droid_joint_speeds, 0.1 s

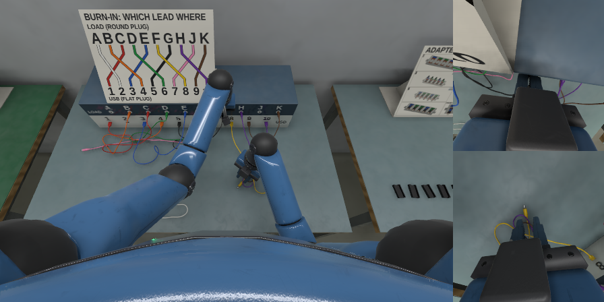R joints -20 -3 116 11 -111 -119, 379 -62 69, -3 19 -98, 60 79 13, 21. L joints -22 31 79 -5 -97 21, 625 17 124, 23 -1 -97, 0 -100 1, 8. Torso joints 696. Base. Head 0 62. Camera 96 0 803, 47 0 -88, 0 -100 0

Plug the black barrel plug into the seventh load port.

[-0.21, -0.11, 0.03, 0.00, 0.08, 0.20, 0.81, 0.00, 0.00, 0.01, 0.00, 0.00, 0.00, 1.00, 0.000, 0.000, 0.000, 0.00, 0.00, 0.00]
